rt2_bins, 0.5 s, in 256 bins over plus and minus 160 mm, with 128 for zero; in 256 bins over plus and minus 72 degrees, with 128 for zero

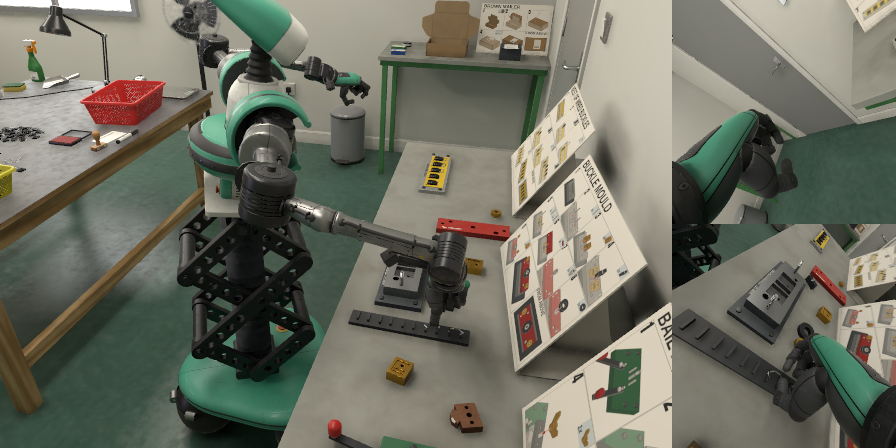R 314 -607 31, -5 -12 -99, 47 88 -13, 3, tips 17 34 107, 18 60 108, 7 43 75, -10 40 66, -22 39 60. L 442 468 129, 37 24 -90, -92 -4 -39, 14, tips 17 -27 106, 17 -67 108, 6 -44 74, -10 -40 66, -21 -39 60. Base. Camera -50 -1347 731, 19 84 -51, 98 -22 -1

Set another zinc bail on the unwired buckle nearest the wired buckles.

0 129 129 108 120 132 129 247 128 128 128 128 128 128 128 128 128 128 128 128 128 128 128 128 128 128 128 128 128 218 128 128 128 128 128 128 128 128 128 128 128 128 128 128 128 128 128 128
